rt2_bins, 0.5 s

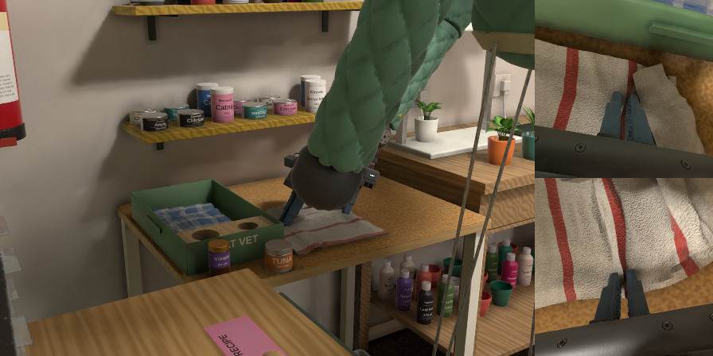R 629 -141 18, 10 38 -92, 97 -26 0, 10. L 672 26 18, 14 52 -84, 97 -26 0, 9. Base. Camera -326 964 551, 72 -63 -30, -66 -75 -1

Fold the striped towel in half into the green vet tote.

0 128 128 128 129 127 128 245 128 128 128 128 128 128 240 128 128 128
